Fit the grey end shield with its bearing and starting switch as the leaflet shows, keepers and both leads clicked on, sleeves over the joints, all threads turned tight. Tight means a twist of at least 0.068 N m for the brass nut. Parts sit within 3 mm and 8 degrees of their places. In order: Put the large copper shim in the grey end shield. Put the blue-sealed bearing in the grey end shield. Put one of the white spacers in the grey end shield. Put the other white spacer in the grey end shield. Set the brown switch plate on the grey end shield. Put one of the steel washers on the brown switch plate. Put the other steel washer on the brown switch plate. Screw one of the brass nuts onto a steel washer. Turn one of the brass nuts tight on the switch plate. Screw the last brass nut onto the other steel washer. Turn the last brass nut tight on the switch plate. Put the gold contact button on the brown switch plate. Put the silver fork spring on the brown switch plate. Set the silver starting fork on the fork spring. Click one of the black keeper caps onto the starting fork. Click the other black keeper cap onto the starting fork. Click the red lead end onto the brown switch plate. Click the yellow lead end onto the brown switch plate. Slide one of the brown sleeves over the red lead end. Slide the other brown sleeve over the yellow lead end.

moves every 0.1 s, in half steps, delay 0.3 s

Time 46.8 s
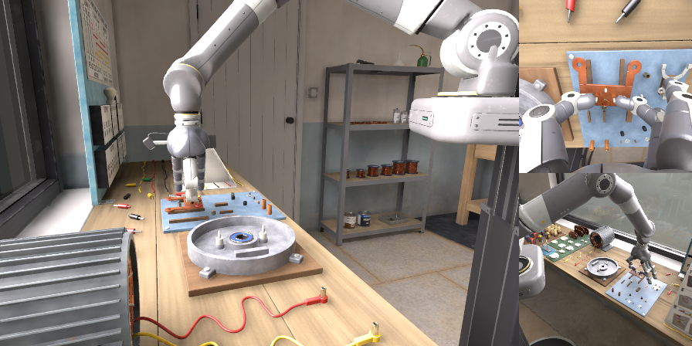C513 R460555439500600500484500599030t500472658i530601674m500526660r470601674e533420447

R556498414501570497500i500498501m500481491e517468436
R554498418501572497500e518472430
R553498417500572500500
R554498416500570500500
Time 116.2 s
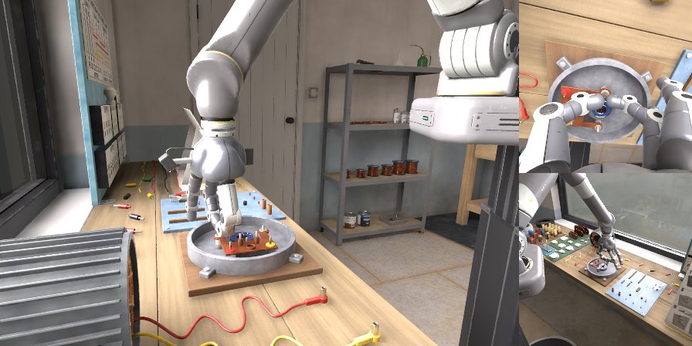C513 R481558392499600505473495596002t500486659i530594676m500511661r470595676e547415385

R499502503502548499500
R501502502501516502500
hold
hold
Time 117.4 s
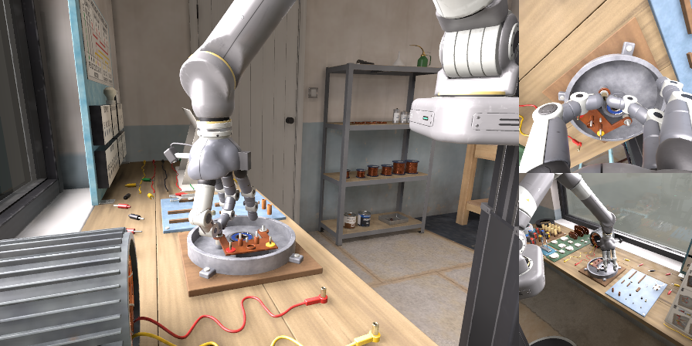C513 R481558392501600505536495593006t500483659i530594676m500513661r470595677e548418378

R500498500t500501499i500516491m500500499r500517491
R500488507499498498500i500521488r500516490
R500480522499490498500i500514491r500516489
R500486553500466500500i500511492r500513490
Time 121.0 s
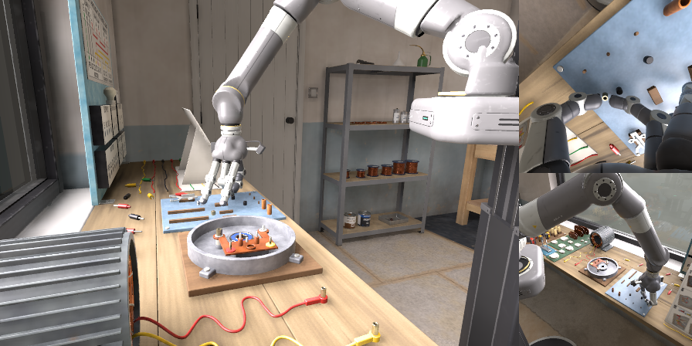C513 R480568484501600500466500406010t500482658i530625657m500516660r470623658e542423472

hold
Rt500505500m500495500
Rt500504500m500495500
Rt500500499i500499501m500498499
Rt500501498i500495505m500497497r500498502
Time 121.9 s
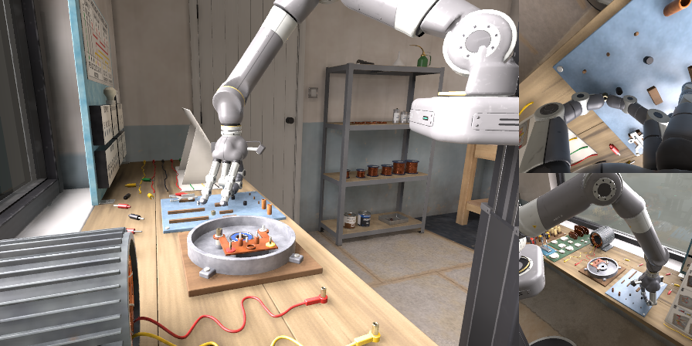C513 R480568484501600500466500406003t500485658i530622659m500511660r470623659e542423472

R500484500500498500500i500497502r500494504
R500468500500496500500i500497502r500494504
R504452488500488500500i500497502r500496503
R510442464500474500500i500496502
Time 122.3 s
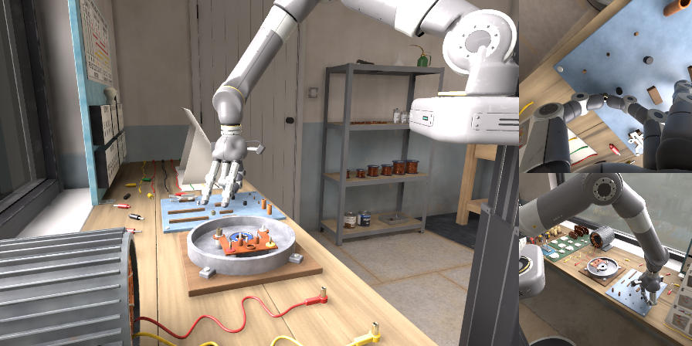C513 R480567484501600500467500406003t500486658i530616664m500512660r470616664e543422472

R518452433500458500500
R523474405500446500500
R528492390500438500500
R529498389499432498500
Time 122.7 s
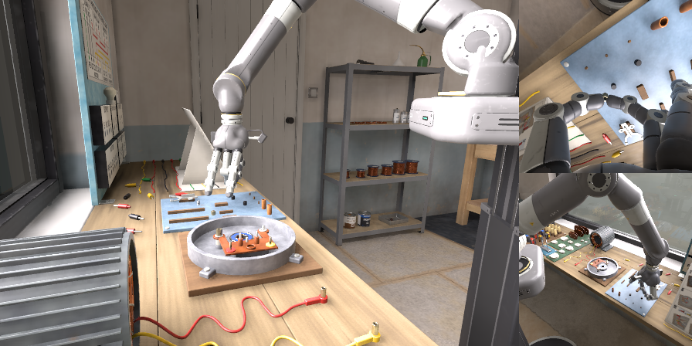C513 R481556479500600500481500402003t500486658i530611667m500512660r470611667e548413469

R529498389499428498500
R529498389500426500500
R530500386499424498500
R529500389499426498500
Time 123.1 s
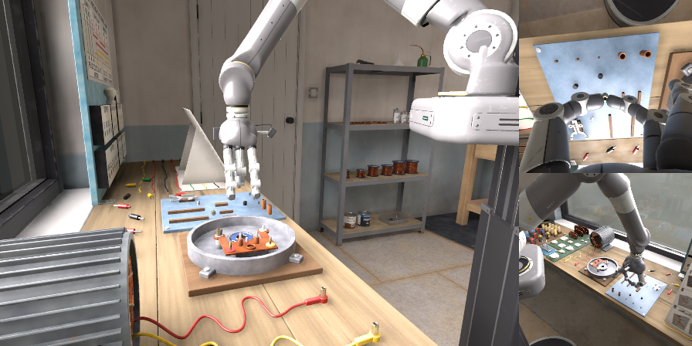C513 R489554452500600500538500407003t500486658i530610667m500512660r470611668e549407461

R529500389500428500500
R531498388500432500500
R529498392499442498500
R527500400499452498500
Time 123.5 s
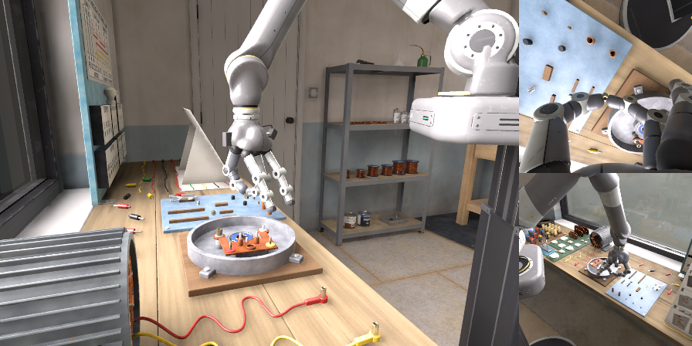C513 R494554430500600501578500438003t500486658i530610667m500512660r470611668e547405453

R522500418500464500500
R517500438500478500500
R512500461497488499500
R506500479497494499500
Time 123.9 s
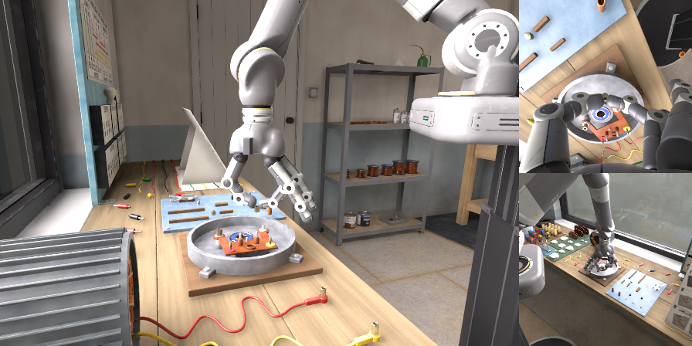C513 R501554407500600501597500476003t500486658i530610667m500512660r470611668e544405443

R502500492
hold
hold
hold
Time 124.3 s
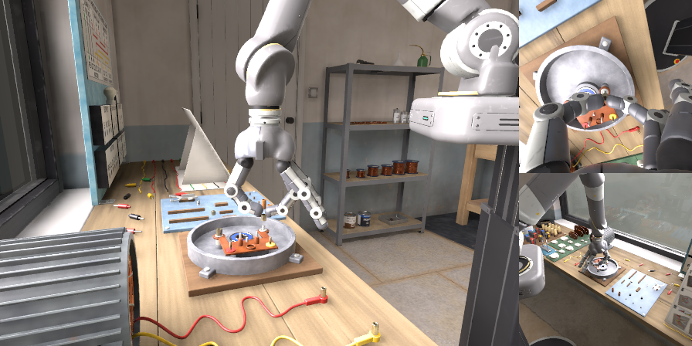C513 R503554399500600500599500485003t500486658i530610667m500512660r470611668e544405441

hold
hold
R500506500
R498514501
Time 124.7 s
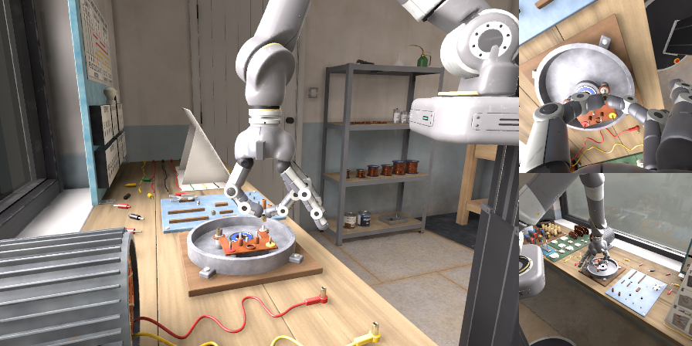C513 R503554399500600500599500485003t500486658i530610667m500512660r470611668e544405441

R498516501
R500514500
R500508500
hold
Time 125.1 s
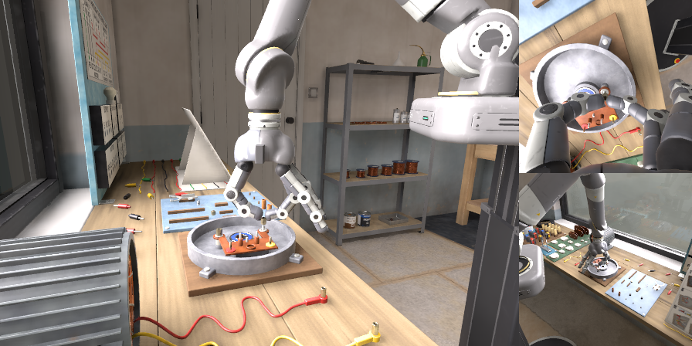C513 R502557399500600500599500485003t500486658i530610667m500512660r470611668e542407441

hold
R500500500499548498500
R500500500499596498500
R500502500500610500500
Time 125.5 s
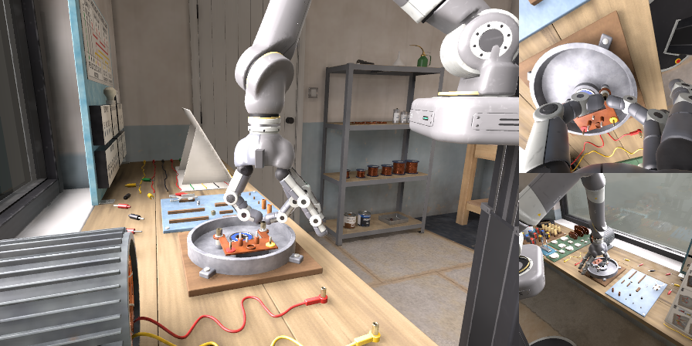C513 R502557399500600500599500485003t500486658i530610667m500512660r470611668e541408440

R500502500500614500500
R500500500500616500500e510486454
R500500500500616500500
R500500500500614500500
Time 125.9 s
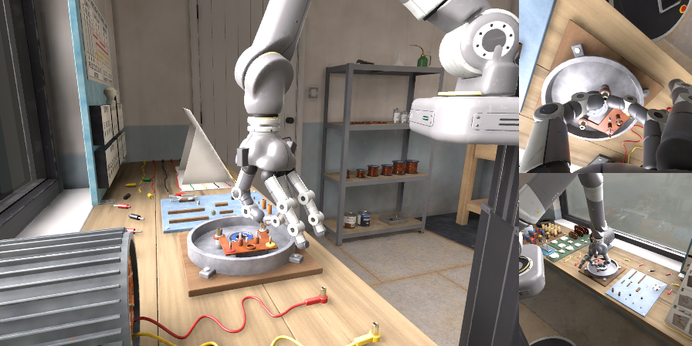C513 R502557399500600499557499418003t500486658i530610667m500512660r470611668e543405434

R498500501498614501500
R498500501498614501500
R498500501500614500500
R500502500500614500500
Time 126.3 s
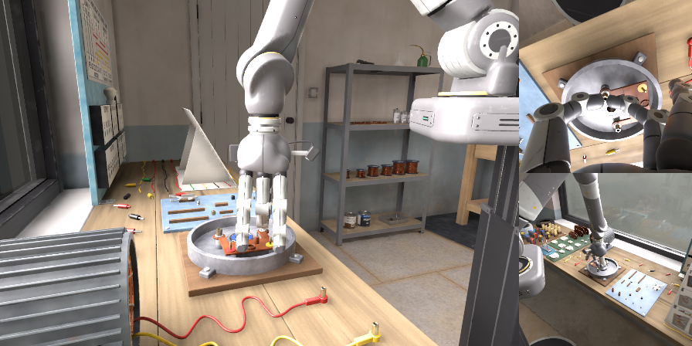C513 R502557398499600498461498408003t500486658i530610667m500512660r470611667e545402424

R501502502498614501500
R501500502498614501500
R499500503501614502500
R498502501503614501500
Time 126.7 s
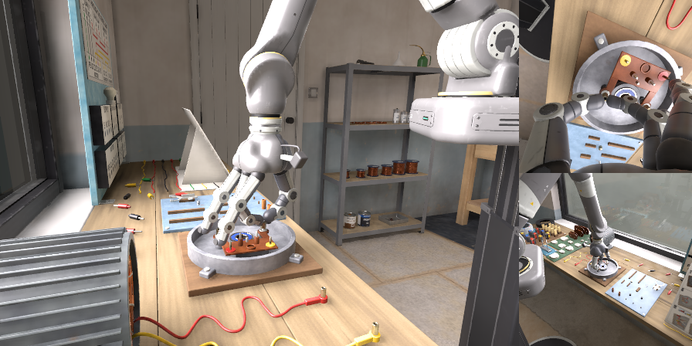C513 R502557399498600499404498473003t500486658i530611667m500512660r470611668e548401414

R500502500501614502500
R500500500501614502500
R500502500500614500500
R500502500501614502500
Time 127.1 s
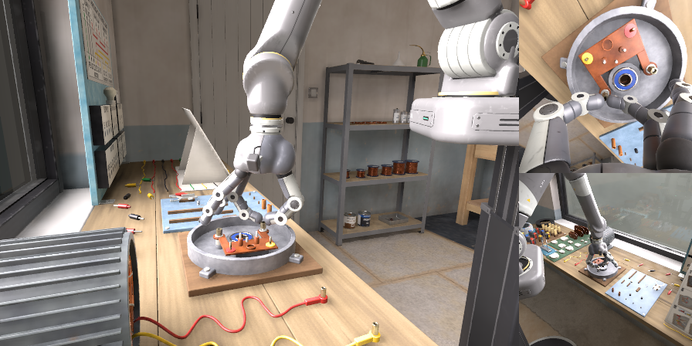C513 R502557399498600502419497558003t500486658i530611667m500512660r470611668e551401402

R498502501503614501500
R498502501502614499500
R499502503503614501500
R501502502503614501500
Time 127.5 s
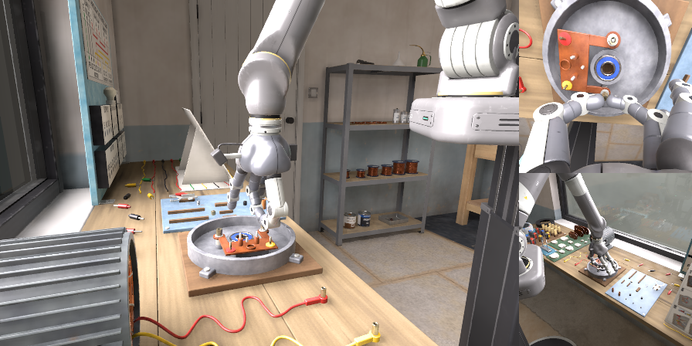C513 R502557399500600504484496599003t500486658i530611667m500511660r470611668e554404390

R501500502502614499500
R501502502502614499500
R501502502502614499500
R501502502500614500500
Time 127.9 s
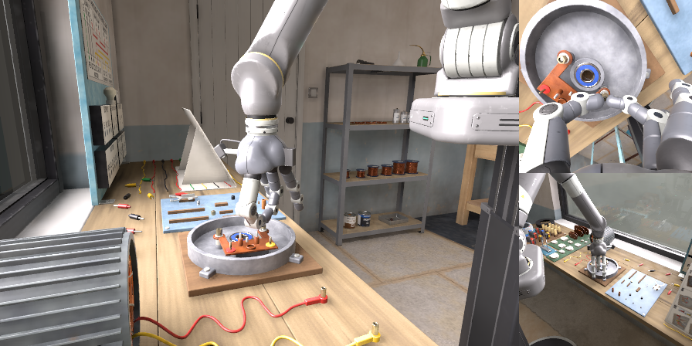C513 R502558399504600503575495566003t500485658i530611667m500511660r470611668e557410378

R501502502500610500500
R501500502502570499500
hold
R500502500500502500500
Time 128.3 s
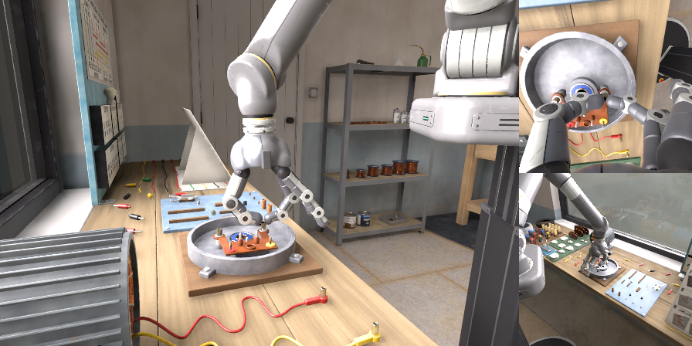C513 R502558399505600499600495495003t500486658i530611667m500511660r470611668e559417368

hold
hold
R500500500500492500500t500502499
R501500502500482500500t500501500m500499500
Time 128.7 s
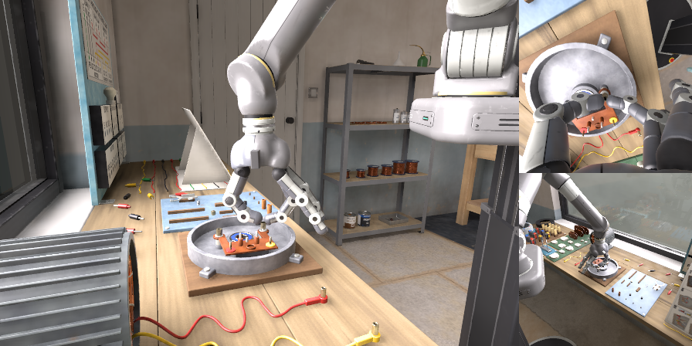C513 R502558399505600499599495485003t500486658i530611667m500512660r470611668e559418367

R501500502500444500500t500499500m500501500
R501502502500404500500t500498500m500502500
R501502502500388500500t500497500m500503500
R500500500500386500500
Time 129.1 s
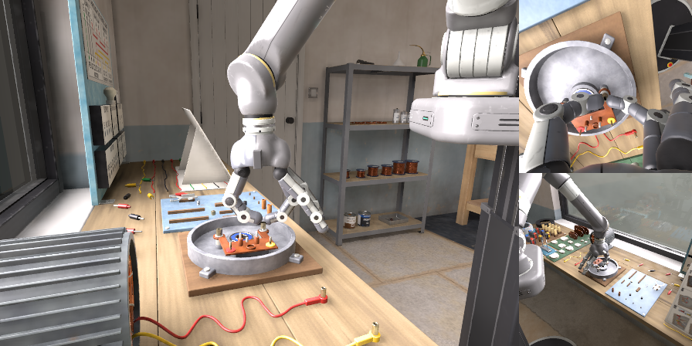C513 R502558399505600501600495506003t500485658i530611667m500512661r470611668e559416369

R502498499500386500500
R500498500500386500500
R500500500499386498500i500507496m500501500r500507495
R500500500500386500500i500509494r500510493
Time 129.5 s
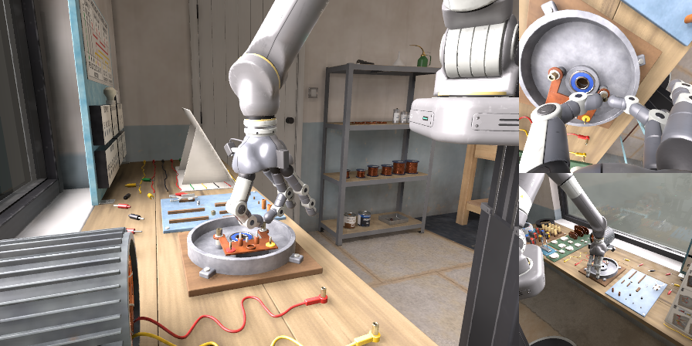C513 R502558399503600504558495581008t500483659i530611667m500514661r470611668e557409378

R498500501500388500500t500501499i500510492r500511492
R500498500500388500500i500507494r500507494
R500498500499386498500r500504497
R501500502499386498500i500504497r500503497
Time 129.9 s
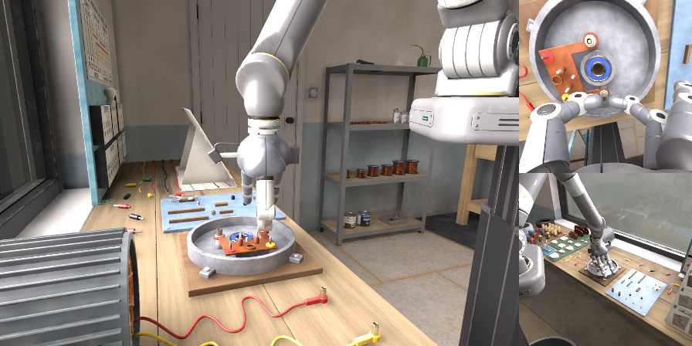C513 R502558399498600505463494593009t500483658i530620661m500515661r470622660e554404389

R500500500500386500500
R500500500500388500500r500502498
R500500500499388498500
R500500500499388498500
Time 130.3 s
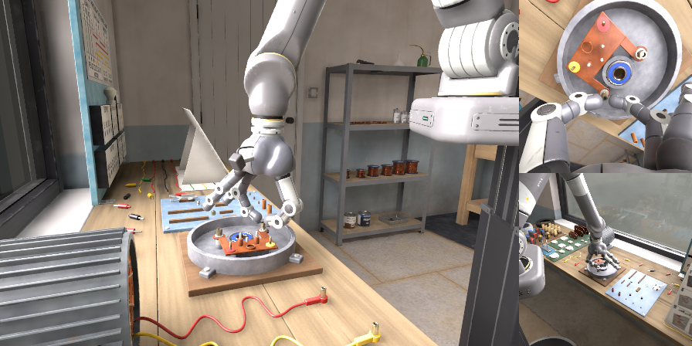C513 R502558399495600503408494540009t500483658i530625657m500515661r470624658e551401401

R501500502499388498500
R501500502499386498500
R500500500497386499500
R500500500497388499500
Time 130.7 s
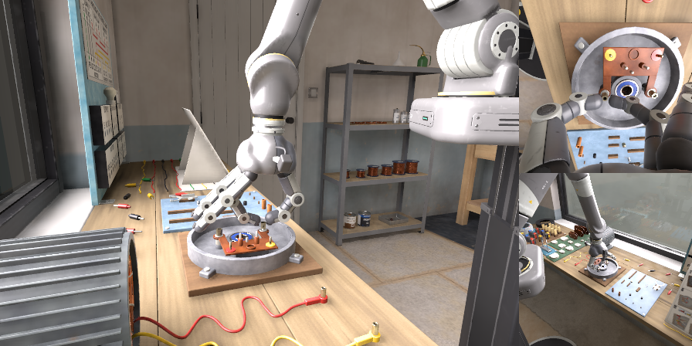C513 R502558399495600498411495454009t500483658i530625657m500515661r470625657e548401415

R501500502500388500500
R500500500500388500500
R499500498500388500500
R500500500499392498500
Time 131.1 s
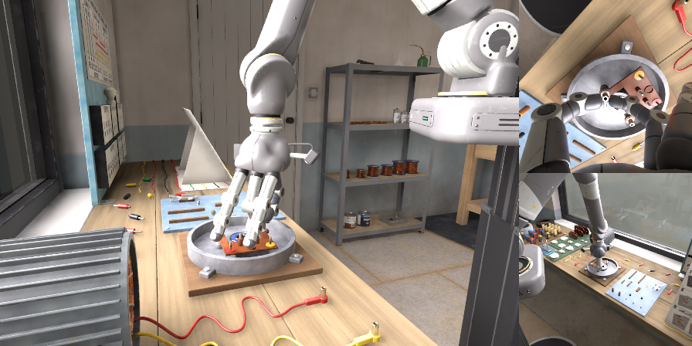C513 R502558399499600495480495402009t500483658i530625657m500515661r470625657e545403428

R501500502499392498500
R501500502500392500500
R500500500500392500500
R500502500500394500500
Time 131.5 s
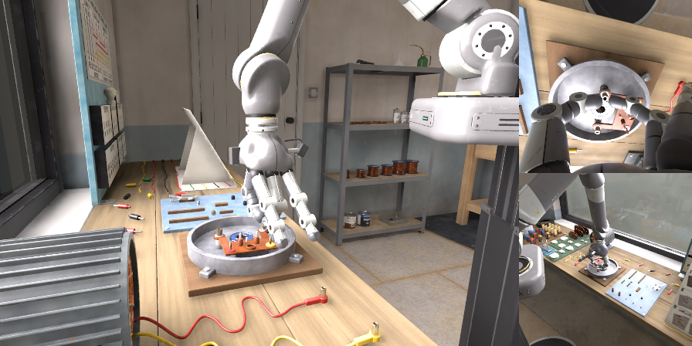C513 R502558399504600496561495421009t500483658i530625657m500515661r470625657e542407439

R500502500500426500500
R500500500500470500500
hold
hold
